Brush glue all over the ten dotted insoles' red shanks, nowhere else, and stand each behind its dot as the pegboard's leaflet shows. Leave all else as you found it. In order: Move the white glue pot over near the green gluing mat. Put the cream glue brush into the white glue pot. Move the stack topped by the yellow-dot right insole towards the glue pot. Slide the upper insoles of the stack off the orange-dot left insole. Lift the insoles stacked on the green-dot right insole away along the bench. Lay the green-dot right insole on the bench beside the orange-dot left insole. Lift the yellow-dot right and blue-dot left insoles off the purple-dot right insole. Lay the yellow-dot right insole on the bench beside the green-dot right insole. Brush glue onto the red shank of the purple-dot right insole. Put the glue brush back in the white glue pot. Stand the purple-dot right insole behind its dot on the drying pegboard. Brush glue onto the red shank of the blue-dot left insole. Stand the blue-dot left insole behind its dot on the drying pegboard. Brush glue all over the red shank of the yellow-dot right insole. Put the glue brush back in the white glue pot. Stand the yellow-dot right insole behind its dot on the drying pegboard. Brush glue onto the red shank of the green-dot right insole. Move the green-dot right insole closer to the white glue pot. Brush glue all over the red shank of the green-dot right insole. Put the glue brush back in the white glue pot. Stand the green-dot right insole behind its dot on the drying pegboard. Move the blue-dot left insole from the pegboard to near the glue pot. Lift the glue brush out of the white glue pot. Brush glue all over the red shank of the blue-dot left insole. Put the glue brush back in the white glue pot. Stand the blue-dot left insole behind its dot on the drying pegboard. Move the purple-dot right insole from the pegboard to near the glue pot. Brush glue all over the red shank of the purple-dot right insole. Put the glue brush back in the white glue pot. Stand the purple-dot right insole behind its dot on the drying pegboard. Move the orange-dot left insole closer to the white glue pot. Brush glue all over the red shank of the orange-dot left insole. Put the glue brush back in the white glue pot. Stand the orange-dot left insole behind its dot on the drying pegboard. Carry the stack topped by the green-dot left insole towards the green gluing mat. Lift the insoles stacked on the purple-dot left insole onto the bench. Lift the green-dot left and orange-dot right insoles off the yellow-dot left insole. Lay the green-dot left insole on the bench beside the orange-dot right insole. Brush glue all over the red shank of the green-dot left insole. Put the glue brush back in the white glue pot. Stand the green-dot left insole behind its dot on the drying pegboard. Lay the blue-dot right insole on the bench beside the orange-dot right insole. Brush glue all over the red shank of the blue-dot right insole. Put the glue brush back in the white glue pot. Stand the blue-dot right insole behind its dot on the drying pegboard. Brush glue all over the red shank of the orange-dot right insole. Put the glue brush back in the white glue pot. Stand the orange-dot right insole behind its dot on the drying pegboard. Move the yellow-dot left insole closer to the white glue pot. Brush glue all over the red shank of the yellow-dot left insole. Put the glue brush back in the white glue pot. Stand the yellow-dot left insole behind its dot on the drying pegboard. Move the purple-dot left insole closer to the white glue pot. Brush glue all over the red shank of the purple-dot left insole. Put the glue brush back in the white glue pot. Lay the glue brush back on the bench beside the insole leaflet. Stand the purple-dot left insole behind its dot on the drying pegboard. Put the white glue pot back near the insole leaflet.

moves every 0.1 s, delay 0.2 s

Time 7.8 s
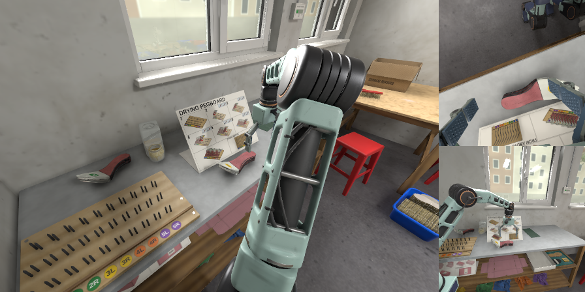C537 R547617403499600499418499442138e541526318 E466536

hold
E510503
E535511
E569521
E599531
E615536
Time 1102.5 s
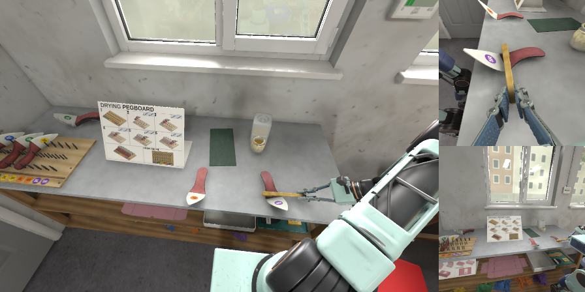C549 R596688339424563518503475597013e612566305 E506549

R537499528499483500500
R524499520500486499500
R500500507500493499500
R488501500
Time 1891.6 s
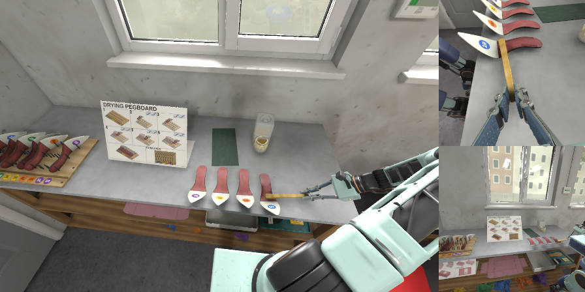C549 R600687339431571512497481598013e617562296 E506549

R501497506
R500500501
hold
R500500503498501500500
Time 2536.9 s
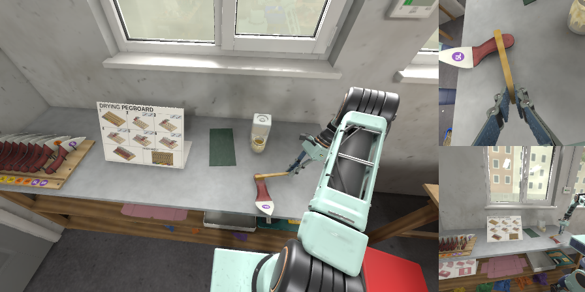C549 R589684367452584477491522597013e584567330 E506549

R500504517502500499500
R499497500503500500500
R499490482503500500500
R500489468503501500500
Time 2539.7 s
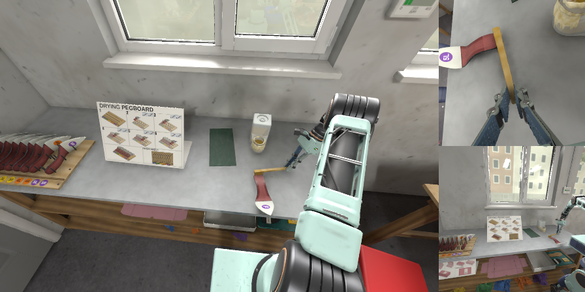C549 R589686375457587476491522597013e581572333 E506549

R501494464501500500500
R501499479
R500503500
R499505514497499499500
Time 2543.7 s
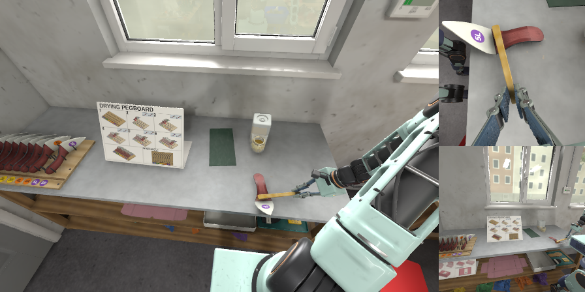C549 R588685339457589516492478597013e597540302 E506549

R510502500500500500500
R518501501500500499500
R522500502
R520499501500500499500
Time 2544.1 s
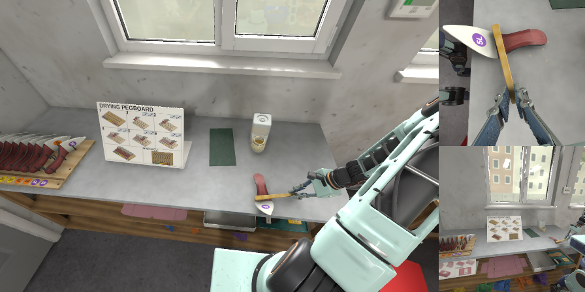C549 R587686339458589516491479597013e597541303 E506549

R504498500
R486497499
R476498499
R477500499
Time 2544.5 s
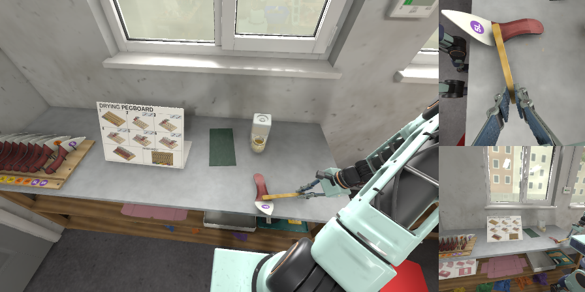C549 R593685339458589516491479597013e598542303 E506549

R488502499500500500500
R499502500
R510501501500500500500
R518501501
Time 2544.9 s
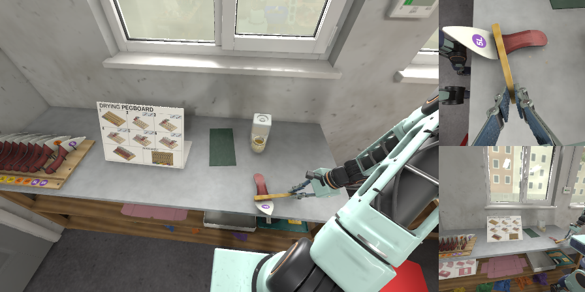C549 R585685339459590516491479597013e596539303 E506549

R522500501500501499500
R519499501
R503498500500500499500
R486497499
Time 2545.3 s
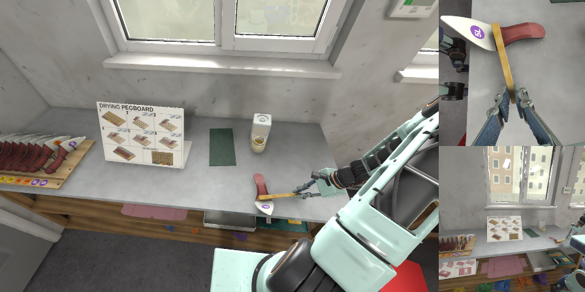C549 R591686339459590516492479597013e598541303 E506549

R477498499
R478501499
R487502500
R499502500500500500500
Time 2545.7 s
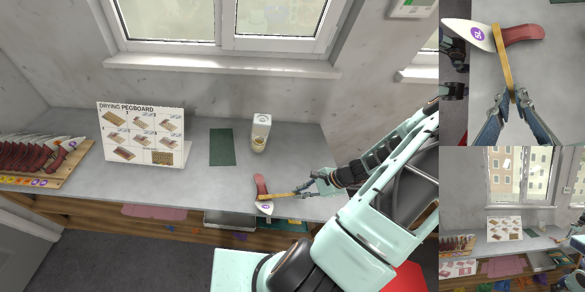C549 R588685339461590516491479597013e596539302 E506549

R510501500
R519500501500500499500
R522500501
R519500501
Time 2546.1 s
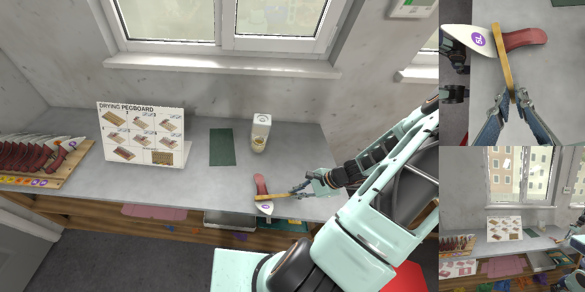C549 R587685339461590516491479597013e596539303 E506549

R504499500
R486497499
R476498499
R477500499500500499500
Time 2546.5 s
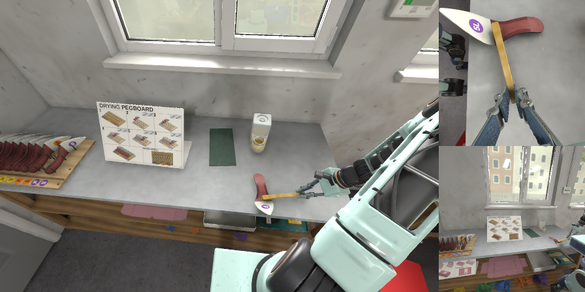C549 R593685339461591516491479597013e597541303 E506549

R487502500
R499502500
R510501500
R519500501500501499500
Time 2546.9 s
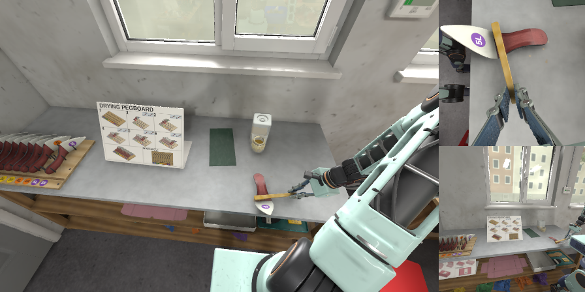C549 R585685339462591516491479597013e595538303 E506549

R522500501
R519500501
R504498500
R486497499
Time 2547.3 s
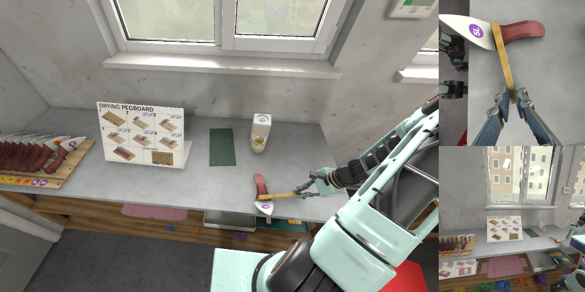C549 R590685339463591516492479597013e596540303 E506549

R476498499
R477501499
R488502500500500500500
R499502500
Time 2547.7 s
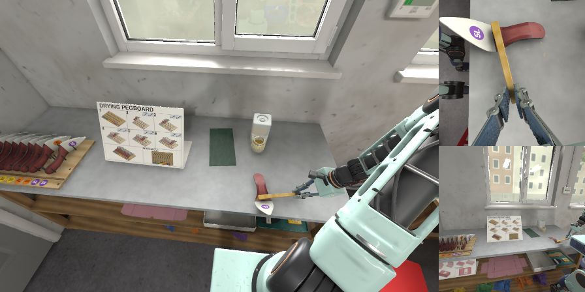C549 R588685339463592516492479597013e595538302 E506549

R510501500501500500500
R519501501501500499500
R522500501500500499500
R519500501
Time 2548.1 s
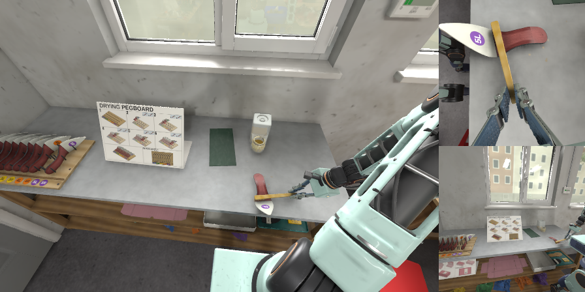C549 R585685339463592516491479597013e595538302 E506549

R503498500
R486497499
R476498499500500499500
R478500499
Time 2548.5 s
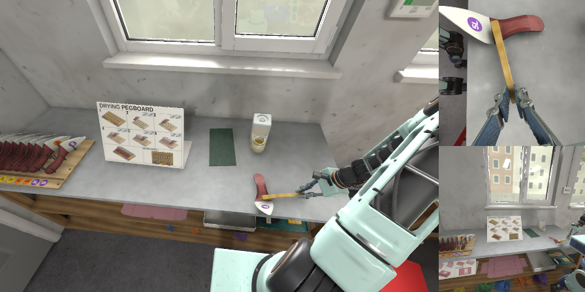C549 R593685339464592517491479597013e596539302 E506549

R487502499
R499502500
R510501501500500500500
R518501501
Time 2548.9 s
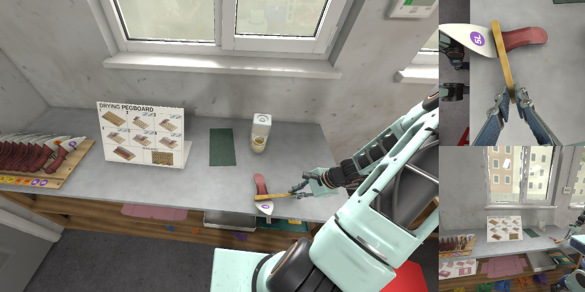C549 R585685339465592517491479597013e594537302 E506549

R521501499500501499500
R520500501
R510491517501500499500
R499484534499500499500
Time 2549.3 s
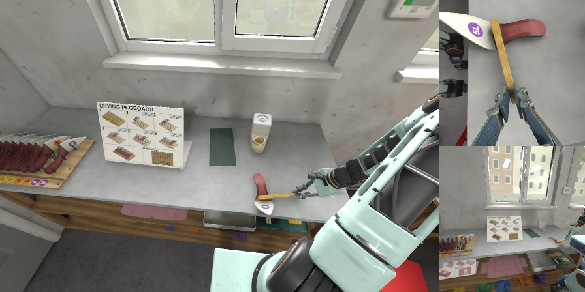C549 R591686339465592517492479597013e596538302 E506549

R494486542489500499500e467504535
R493494542478500499500e462520549
R495498535477500498500e466527547
R497499518487500498500e481517526
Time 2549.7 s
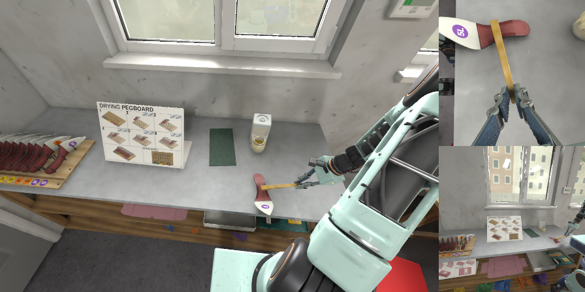C549 R593681351466593512492485598013e588539310 E506549

R499500503497500499500e495504506
R501500499
hold
hold
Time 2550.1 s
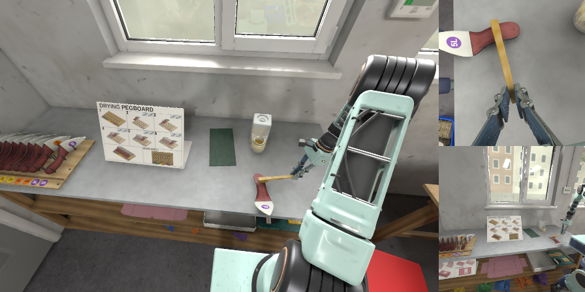C549 R591680360469594490491507599013e578546322 E506549

hold
hold
hold
hold
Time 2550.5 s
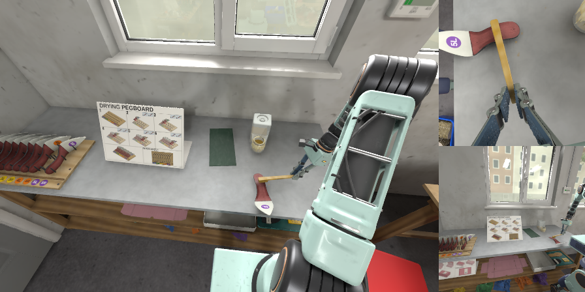C549 R591680360468594491491507599013e579546322 E506549

R500492500
R499483501
R495474510500500497500
R490469520501500494500
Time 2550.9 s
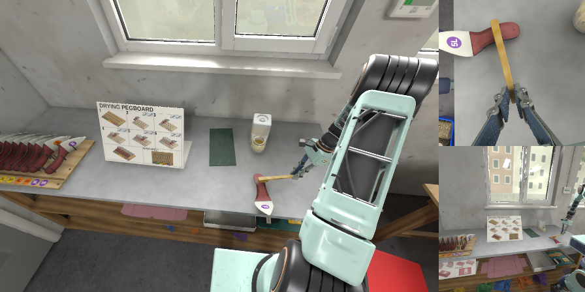C549 R591679360468594491491506599013e578545321 E506549

R487466527501500492500
R485465531502499491500
R485467531502499491500
R485466531502500491500
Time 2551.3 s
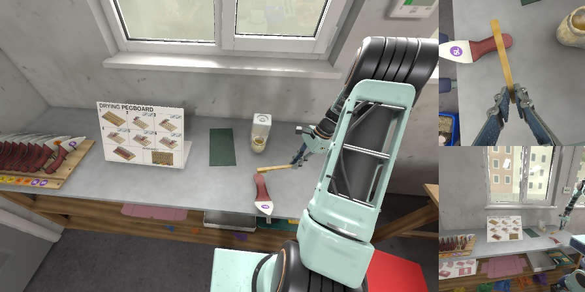C549 R587666368476597493492505599013e569537319 E506549

R486467530501500492500
R486466531502499492500
R486466532502499491500
R485466531502500491500
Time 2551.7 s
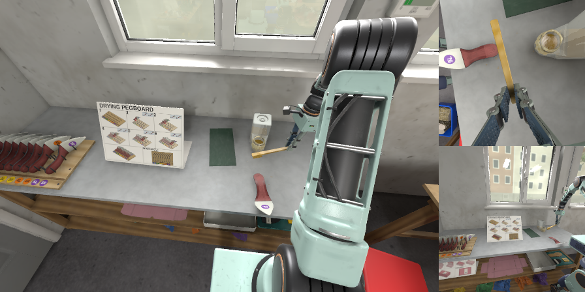C549 R581651381489599495491504600013e557532319 E506549

R486468530502500491500
R487470528502500492500
R490477521501500494500
R494485514501499496500
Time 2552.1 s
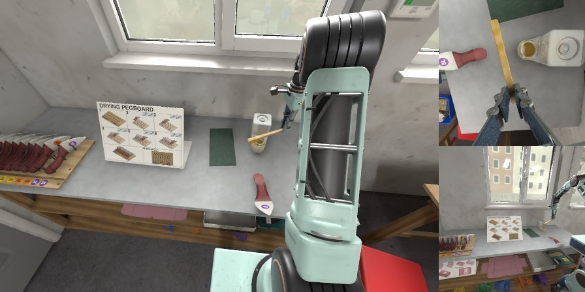C549 R574636395503600498491502600013e547531319 E506549

R498493507
hold
R500500500
hold
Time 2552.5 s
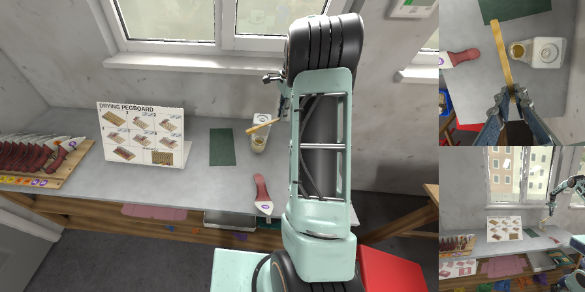C549 R571629401509600500490501600013e543533320 E506549

hold
hold
hold
hold
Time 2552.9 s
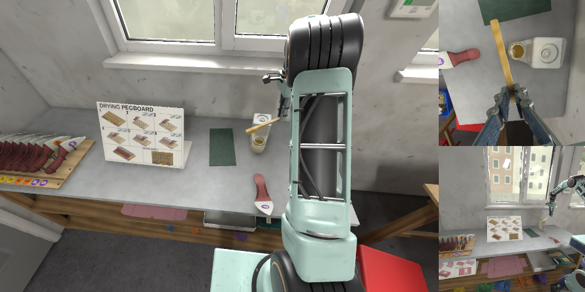C549 R571629401509600500490501600013e543533320 E506549

hold
hold
R499500502501501495500
R497500504501501489500
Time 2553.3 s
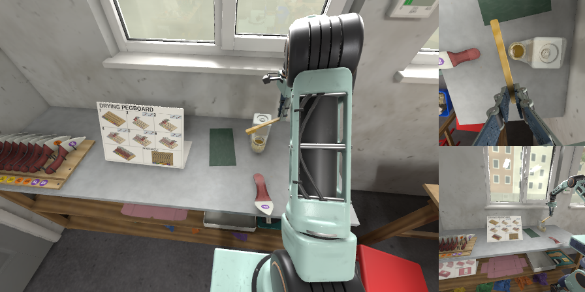C549 R571629401509600500490501600013e543533320 E506549

R495500506501500485500
R495500508501500482500
R496500508501500481500
R495500508502500481500
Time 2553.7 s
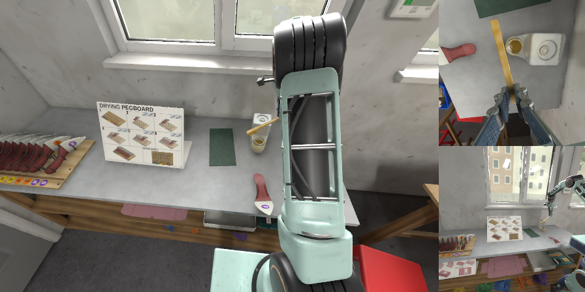C549 R570629403523597501491501600013e536533320 E506549

R495500508502500481500
R495500508501500481500
R495500508501500481500
R495500508502500481500
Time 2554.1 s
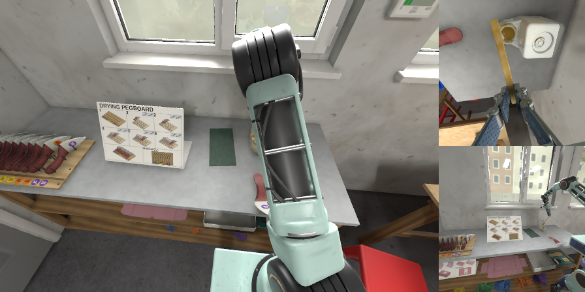C549 R568629406549587504491501600013e522538322 E506549

R495501507502499482500
R495503507501499483500
R495512504501500489500
R495522502
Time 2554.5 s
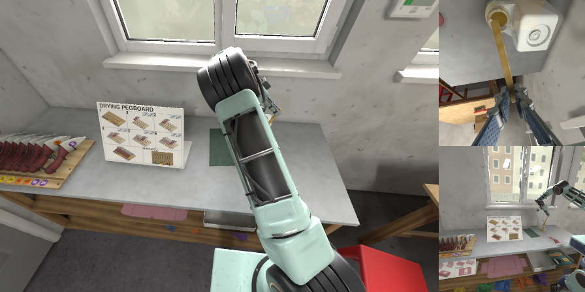C549 R566629410571570506491500600013e508548323 E506549

R498526500500500501500
R499525500500500504500
R501523500500500506500
R503522500499499507500
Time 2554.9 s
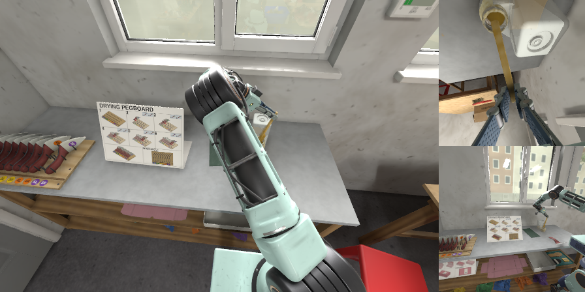C549 R564637411578563507491500600013e503557326 E506549

R505520500499499508500
R505518501500500508500
R507514500500500508500
R508511500499500509500
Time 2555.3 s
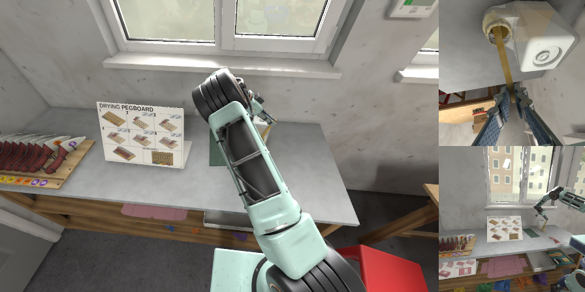C549 R565647411571570506491501600013e507558328 E506549

R510509501499500509500
R510508501499500509500
R508508500500500508500
R507506500500500506500
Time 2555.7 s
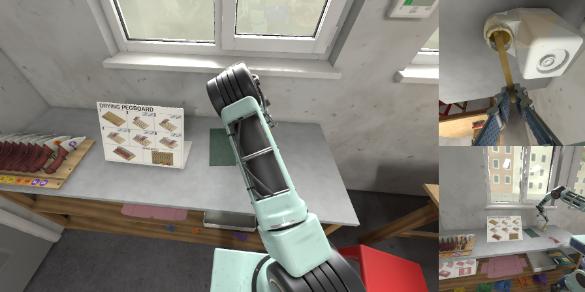C549 R569652411562579505491501600013e514556330 E506549

R504503500
R501501501500500501511
hold
hold
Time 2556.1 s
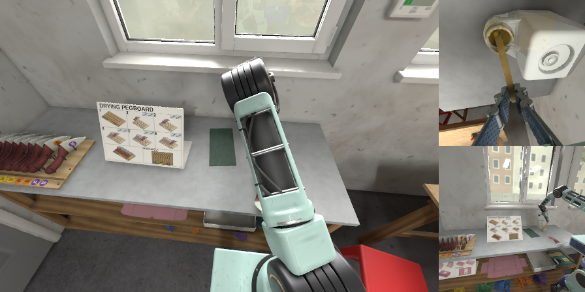C549 R572655411554584505491500600013e520554332 E506549

hold
hold
hold
hold
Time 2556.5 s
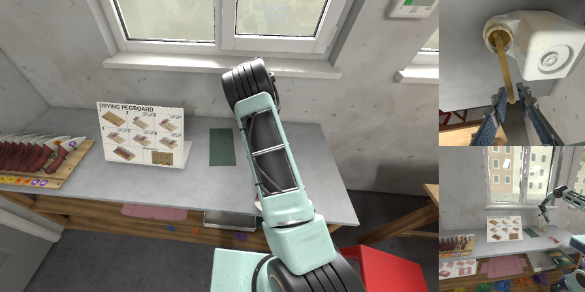C549 R572655411554584505491500600024e520554332 E506549

hold
R499499499
R496493499
R492485500500500501522
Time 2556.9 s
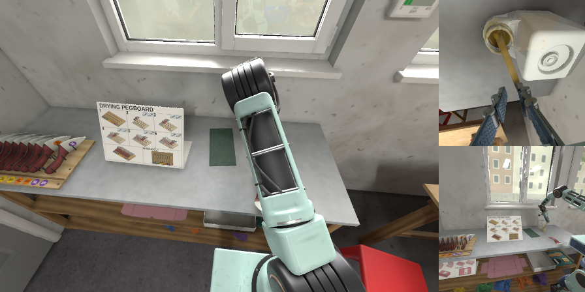C549 R572655411554584505491500600024e520554332 E506549

R495478500499500509500
R501475500498500518500
R512481500498500526500
R517490501498500530500
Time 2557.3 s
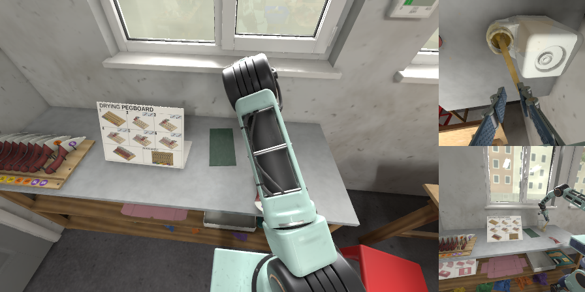C549 R569649411550587504491500600032e522550330 E506549

R520499502497500532500
R518504502498499530500
R515505502499499524500
R510504501500500516500
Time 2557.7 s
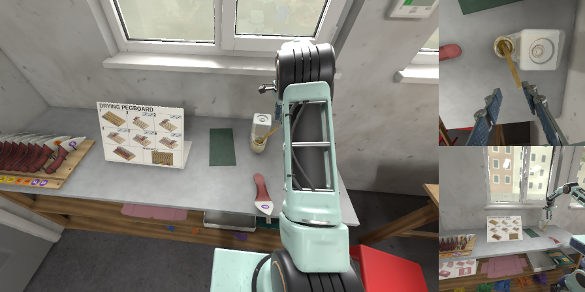C549 R575644412510599500491501600046e548547331 E506549

R504503500500500508500
hold
hold
hold
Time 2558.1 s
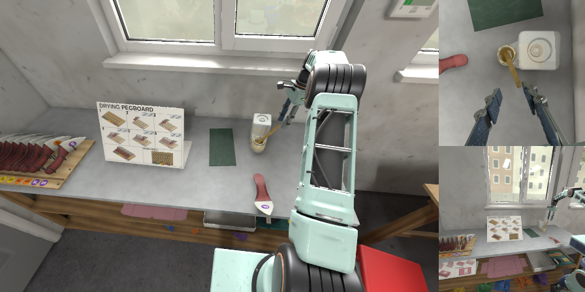C549 R579646412485599498490500600046e563554332 E506549

hold
hold
hold
hold
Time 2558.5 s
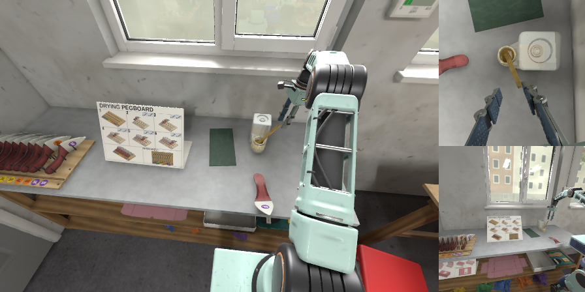C549 R579646412485599499490500600046e563554332 E506549

hold
hold
R500501501500500500490
R499502503500497500500
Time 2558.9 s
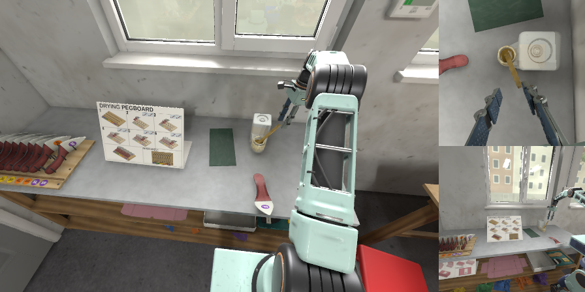C549 R579646412485599499490500600046e563554332 E506549

R498503506499493500500
R497504509499489500500
R496506510500487500500
R496511507500490500500
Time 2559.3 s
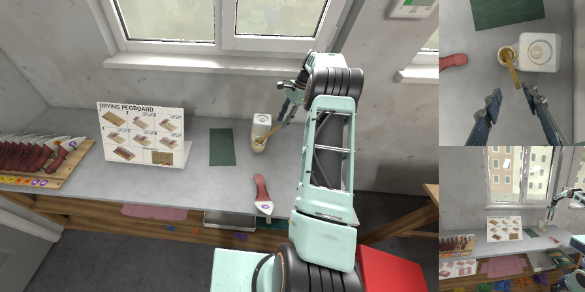C549 R579646414485599497485500599046e563557334 E506549

R496515503500495500500
R497517501
R497518500
R498515500
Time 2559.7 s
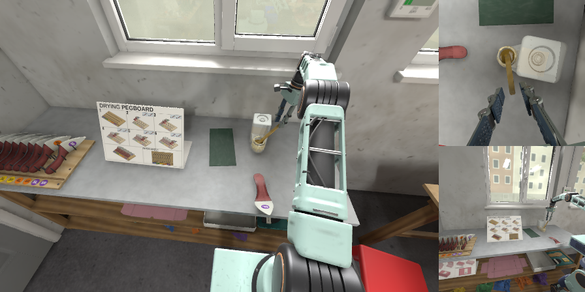C549 R577651417485599495471501596036e563566337 E506549

R498512500
R499507499
hold
hold
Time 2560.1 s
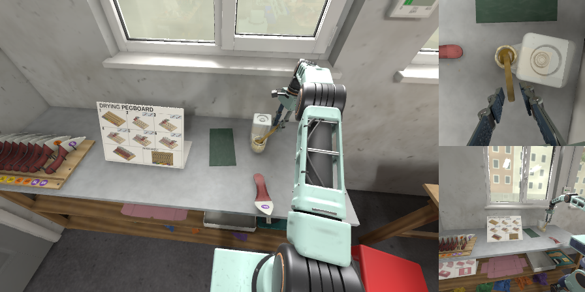C549 R576657417485599495471501596036e563567338 E506549

hold
R500500500500500499474
hold
hold
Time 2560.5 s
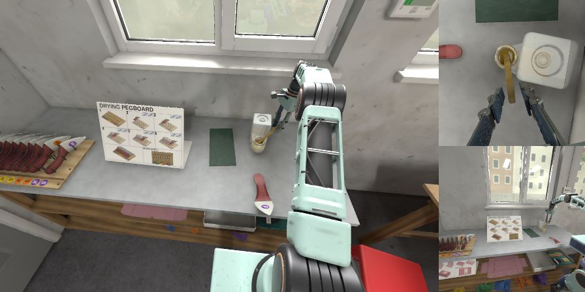C549 R576658416485599495471501596036e563567338 E506549

hold
hold
hold
hold
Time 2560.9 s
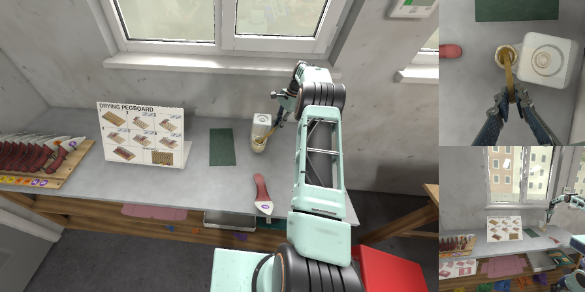C549 R576658416486599495471501596013e562567338 E506549

R500500500500500500496
R500500500500500500504
hold
hold
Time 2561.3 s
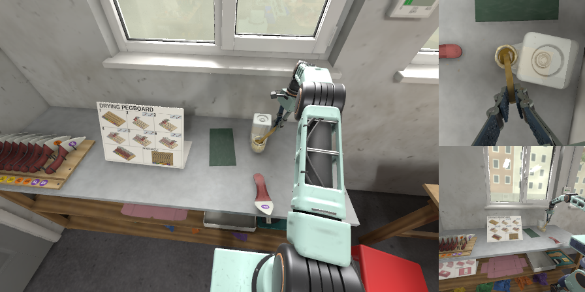C549 R576658416486599495471501596013e562567338 E506549

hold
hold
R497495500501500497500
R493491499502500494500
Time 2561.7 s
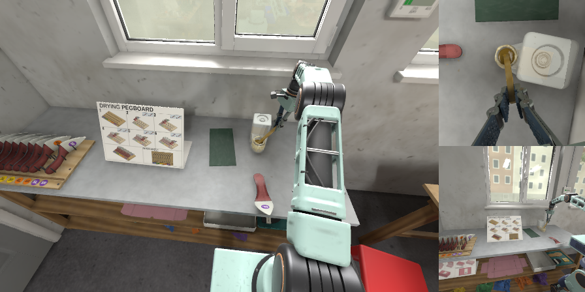C549 R576658416486599495471501596013e562567338 E506549

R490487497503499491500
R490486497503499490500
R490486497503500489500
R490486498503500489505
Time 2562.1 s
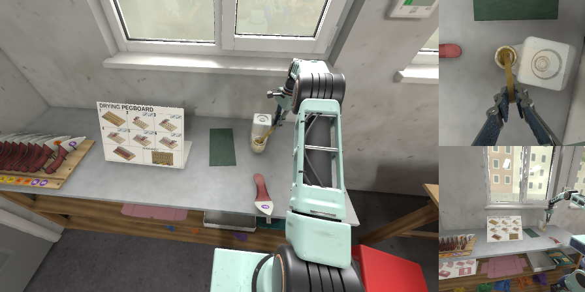C549 R574655416494600498470500596014e557559336 E506549

R490484498503500490504
R492481498503500491500
R494478498502500491500
R496476499502500492500
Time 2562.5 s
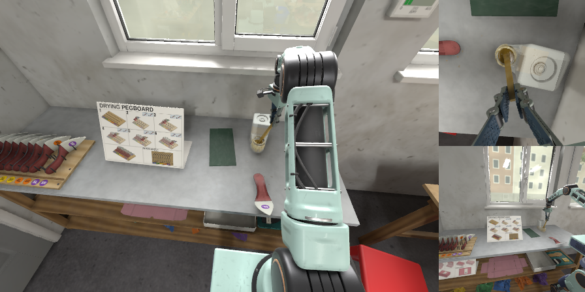C549 R569648414510599503470500595013e546548331 E506549

R497480499501500494500
R498486499501500496500
R498493500
R499496500500500498500
